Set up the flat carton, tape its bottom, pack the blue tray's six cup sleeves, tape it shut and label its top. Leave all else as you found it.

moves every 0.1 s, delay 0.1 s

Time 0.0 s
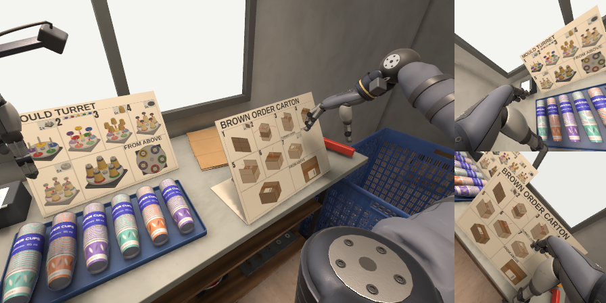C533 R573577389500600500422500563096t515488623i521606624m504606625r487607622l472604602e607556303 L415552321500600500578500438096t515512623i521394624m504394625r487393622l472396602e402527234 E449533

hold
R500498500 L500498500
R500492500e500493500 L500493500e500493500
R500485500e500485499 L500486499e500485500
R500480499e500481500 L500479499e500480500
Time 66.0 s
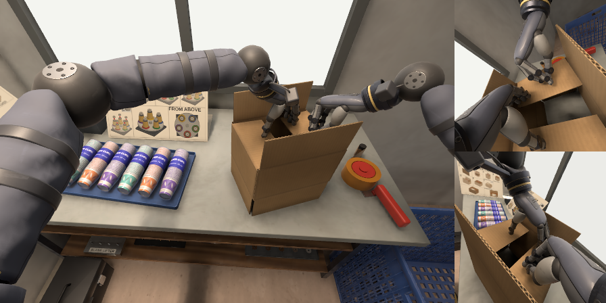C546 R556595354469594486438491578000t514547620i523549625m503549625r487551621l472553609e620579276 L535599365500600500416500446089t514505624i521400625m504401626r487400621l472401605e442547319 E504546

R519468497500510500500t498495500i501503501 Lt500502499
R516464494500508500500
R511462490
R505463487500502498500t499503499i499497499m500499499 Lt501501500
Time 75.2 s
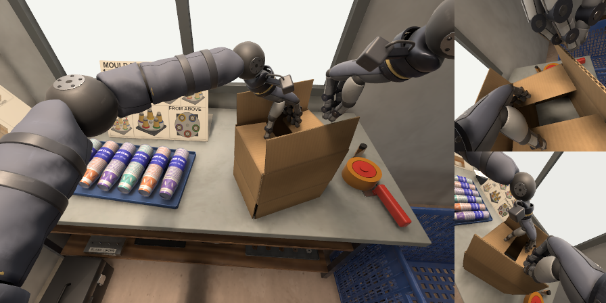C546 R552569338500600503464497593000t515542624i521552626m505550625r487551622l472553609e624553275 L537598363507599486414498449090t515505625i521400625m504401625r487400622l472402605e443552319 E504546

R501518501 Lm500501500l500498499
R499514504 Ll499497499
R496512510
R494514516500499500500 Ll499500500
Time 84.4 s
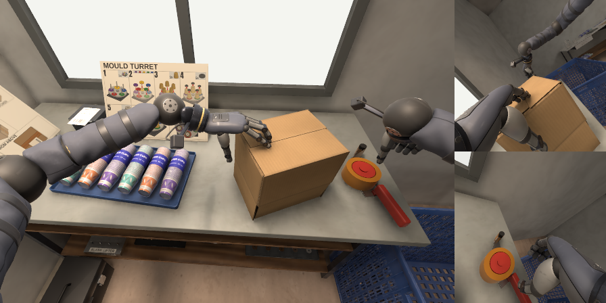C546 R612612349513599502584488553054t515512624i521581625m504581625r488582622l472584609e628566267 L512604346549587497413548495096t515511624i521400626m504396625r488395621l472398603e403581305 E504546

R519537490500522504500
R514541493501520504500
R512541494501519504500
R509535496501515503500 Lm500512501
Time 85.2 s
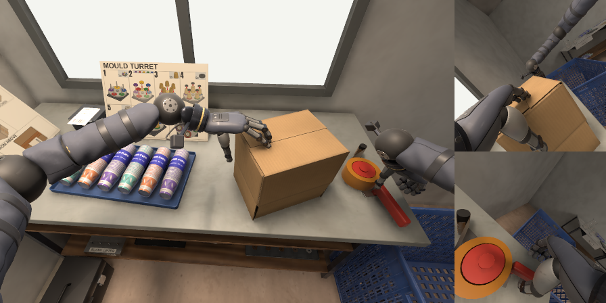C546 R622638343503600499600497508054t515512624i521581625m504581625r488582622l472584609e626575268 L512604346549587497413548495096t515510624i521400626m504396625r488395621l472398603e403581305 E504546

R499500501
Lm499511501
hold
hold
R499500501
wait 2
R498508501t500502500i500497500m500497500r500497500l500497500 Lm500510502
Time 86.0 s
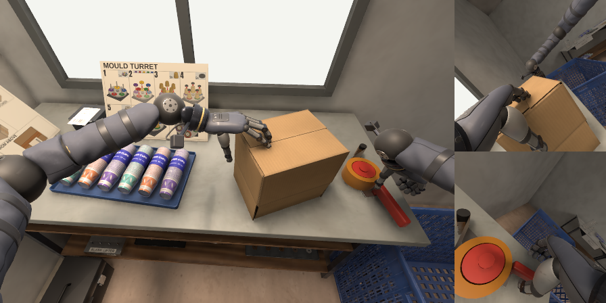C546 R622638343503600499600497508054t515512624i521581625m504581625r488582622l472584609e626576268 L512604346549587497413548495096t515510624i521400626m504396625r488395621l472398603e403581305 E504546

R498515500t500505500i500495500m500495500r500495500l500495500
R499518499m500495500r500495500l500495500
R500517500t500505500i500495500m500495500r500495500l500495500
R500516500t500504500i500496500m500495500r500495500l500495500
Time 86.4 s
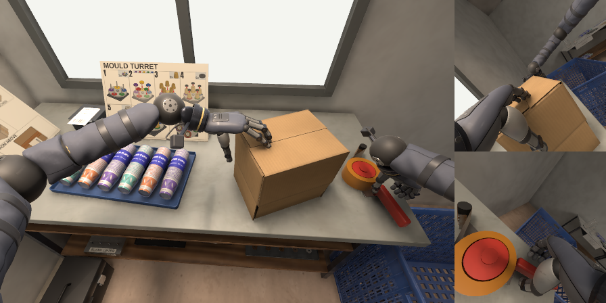C546 R622644343503600499600497508045t515516624i521576625m504576625r488577622l472579609e625578268 L512604346549587497413548495096t515510624i521400626m504396626r488395621l472398603e403581305 E504546

R499514501t500504500i501496500m500495500r500494500l500495500 Lm499510501
R499508501t500504500i501496500m500495500r500494500l500495500
Rt500504500i500496500m500495500r500494500l500495500
Rt499504500i500496500m500495500r500494500l500495500
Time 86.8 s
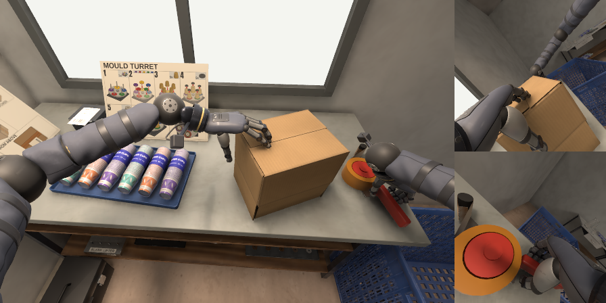C546 R622648343503600499600497508034t516521624i521571625m504570625r488570622l473572609e624580269 L512604346549587497413548495096t515510624i521400626m504396626r488395621l472398603e403581305 E504546

Rt499505500i500496500m500495500r500494500l500495500
Rt500505500i500496501m500495500r500500499l500495500
Rt500505500i500496501m500495500l500495500
Rt500505500i500495500m500497500r500502500l500495500
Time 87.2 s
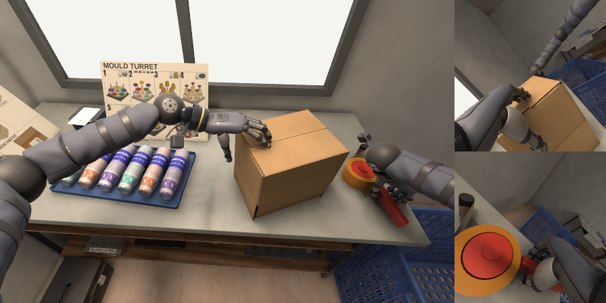C546 R622648343503600499600497508024t515527625i521566626m504564626r488566622l473566609e624580269 L512604346549587497413548495096t515510624i521400626m504396626r488395621l472398603e403581305 E504546

Rt500505500i500493500m500500499l500495500
Rt500500499i500493500l500495500 Lm499509501
R500501501t500507498i500496499m500497499r500499500l500499500
Rt502520494i499491496m500494499r500497499l500499500
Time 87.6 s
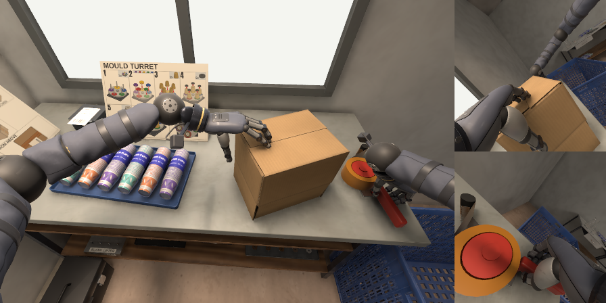C546 R622648343503600499600497508020t515527625i521561627m504563625r488567622l472560609e624580269 L512604346549587497413548495096t515510624i521400626m504396625r488395621l472398603e403581305 E504546

Rt503532488i499487494m500491497r500496499l500499500
R501500502500499500500t503532487i499485494m500492497r500496499
R506500505500493499500i499483493m500491496l501497499
R511499508499486499500r500498500
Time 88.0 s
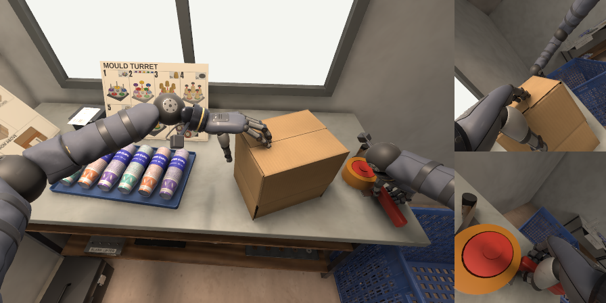C546 R622648343503600499599497510016t515530624i521562626m504562625r488563621l472561610e624580269 L512604346549587497413548495096t515510624i521400626m504396625r488395621l472398603e403581305 E504546

R514498510499481499500r500498500
R516497511499478498500 Lm500509500
R515496513499477498500r500498499l501499500
R514496514499478498500
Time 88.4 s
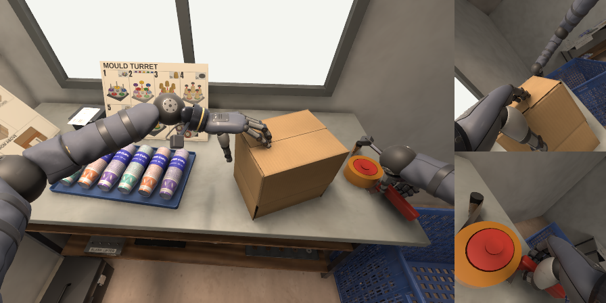C546 R629647347506600498592495539016t516531624i520563626m503561625r488561621l473559609e627578265 L512604346548587497413548495096t515510624i521399626m504396625r488395621l472398603e403581305 E504546

R513496515499478498500e505491493 Lm499509501
R513496515499477499500
R510496516499477499500t500529488i500481493l500499500
R509496517499478498500
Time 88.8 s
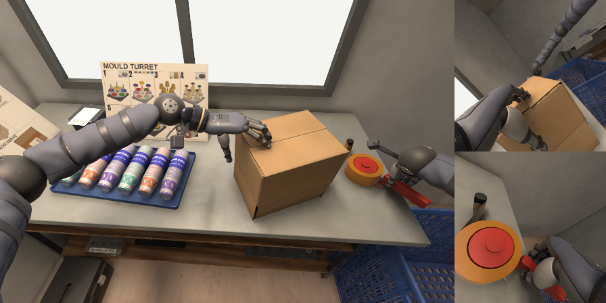C546 R635646353509600499573494568016t517531624i520563626m503561625r488560620l473559609e629575262 L512604346548587497413548495096t515510624i521399626m504396625r488395621l472398603e403581305 E504546

R508496518499478498500 Lm499508502
R507496518499477499500
R505496518499477499500
R503496518499477498500t498529488l500499500
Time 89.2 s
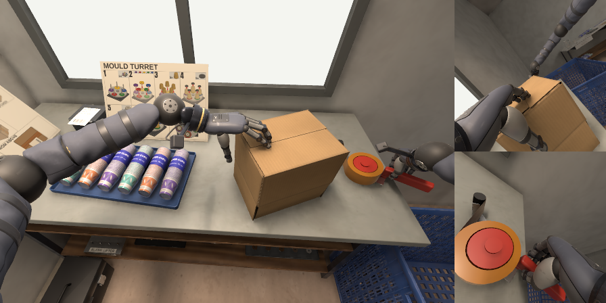C546 R639645361511599501546494589016t517531624i521563626m503561624r488560620l473558609e629574262 L512604346548587497413548495096t515510624i521399626m504396625r488395621l472398603e403581305 E504546

R502496518499477498500
R501496518499477498500
R500496517499477498500
R498496517498477498500
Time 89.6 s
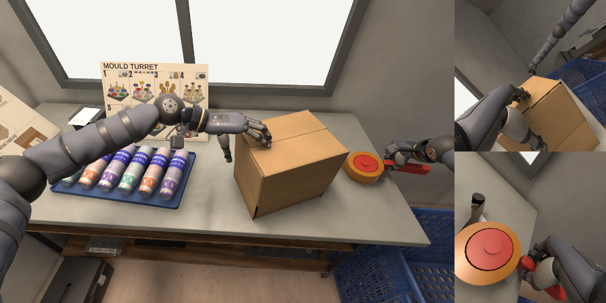C546 R640643369513599504513494599016t517531624i521562626m503561624r488560620l473557609e627574266 L512604346549587497413548495096t515510624i521399626m504396625r488395621l472398603e403581305 E504546

R497496517498477498500
R496496516500477498500
R494496510507481498500
R492495505514485498500t497529488l500499500
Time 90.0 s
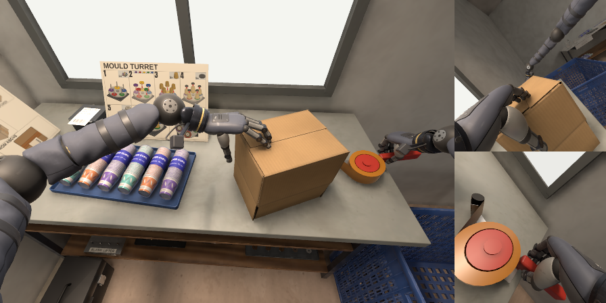C546 R638641376514599510480493598016t517531624i521562626m503561624r488560620l473557609e622576273 L512604346549587497413548495096t515510624i521399626m504396625r488395621l472398603e403581305 E504546

R491491502518488498500
R490488501520489499500 Lm500508501
R489487501520489499500
R488487502520489499500
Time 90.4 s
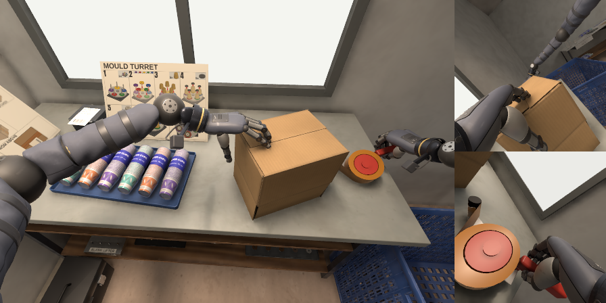C546 R634637378512591539462468587016t516530624i521562626m503561624r487560620l473558610e625582265 L512604347549587497413548495096t515510624i521399626m504396625r488395621l472398603e403581305 E504546

R488487502520489499500e496525486
R487488501520489499500e492528489
R487488501520489499500e488530493
R486489501520489499500i499484494l501497499e482533498
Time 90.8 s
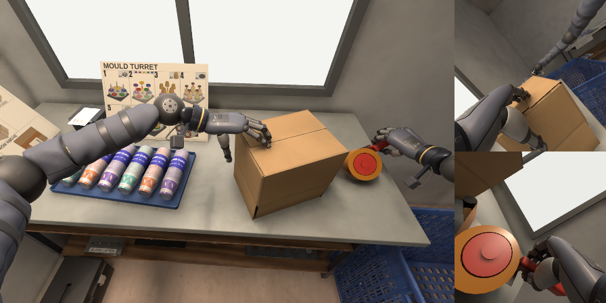C546 R628631379504575566448445566016t515530624i521561625m503561624r487561620l472559610e624592258 L512604347549587497413548495096t515510624i521399626m504396625r488395621l472398603e403581305 E504546

R487490501521489499500e477532503
R487492500521490499500e475529508
R486493499520490499500e475523513
R486492499520490499500e476516518
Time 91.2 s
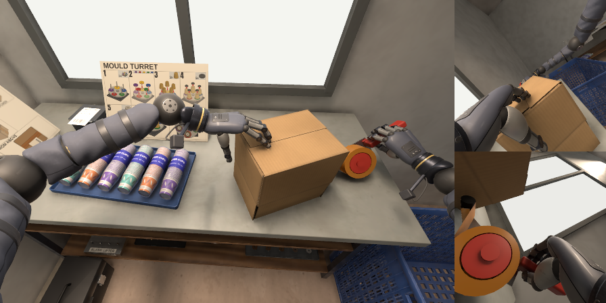C546 R622626380493551586439430537016t514530624i521561625m503561624r487561620l472559610e615606259 L512604346549587497413548495096t515510624i521399626m504396625r488395621l472398603e403581305 E504546

R486480500519490499500e482507518
R487466500517490499500e491500515
R489457500515491499500i499488495m501493498e497496511
R489455500514493500500e496496510 Lm499508502
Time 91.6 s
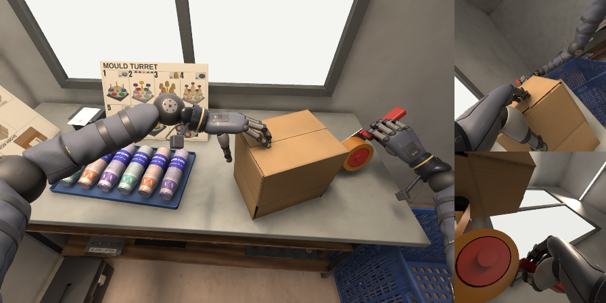C546 R616615379480526595434425507016t513528625i521559625m504560624r487561620l473559610e607610265 L512604346549587497413548495096t515510624i521399626m504396625r488395621l472398603e403581305 E504546

R490454499513493500500e497495510
R491454499511493500500e500493510
R492455500510494500500t502532487e501491510
R492456500510495500500e501490511
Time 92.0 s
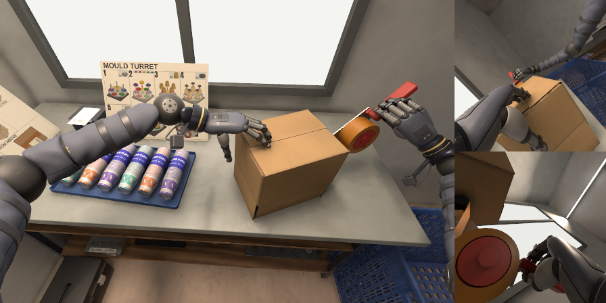C546 R611594379470508595434427485016t513528625i520559625m504560625r487561620l472559610e606608270 L512604346549587497413548495096t515510624i521399626m504396626r488395621l472398603e403581305 E504546

R494465500508496500500e500492509
R495476500506497500500e500494508
R497488501503498501500e500496504
R499496501 Lm500508501
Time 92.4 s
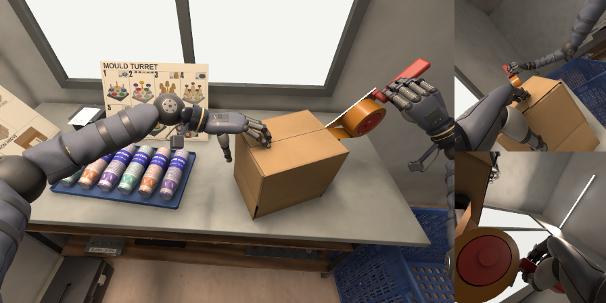C546 R609580379465497594434429474016t513528624i520559625m504560625r487561620l472559610e607604274 L512604346549587497413548495096t515510624i521399626m504396626r488395621l472398603e403581305 E504546

hold
hold
R496500500499500502500
R491500498499500504500t503532488i500488496l501496499
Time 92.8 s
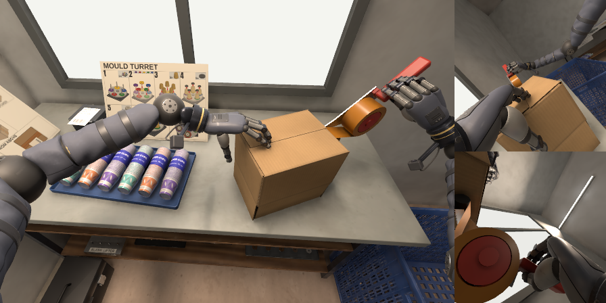C546 R609580379465497594435429473016t513528624i520559625m504560625r487561620l472560610e607604274 L512604346549587497413548495096t515510624i521399626m504396625r488395621l472398603e403581305 E504546

R489499497499500505500
R489498497499500504500t505533487i500491497m500494498 Lm499507501
R491495498
R493492498t508535487i500495498m500496499l500493498
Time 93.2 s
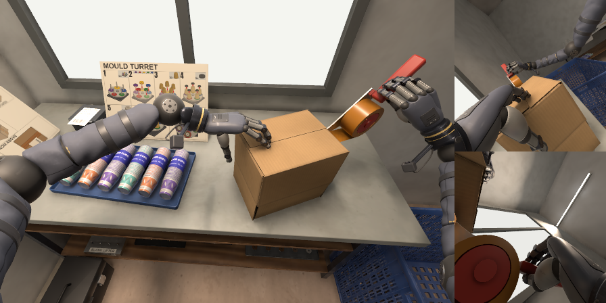C546 R604579377465497594438426474017t510526625i521556624m504559624r487562621l473562610e605608271 L512604346549587497413548495096t515510624i521400626m504396625r488395621l472398603e403581305 E504546

R494490499500500499500
R495489499500500498500t510536487
R495488499501500498500i499496499
R495487499501500498500t511536487l499493498
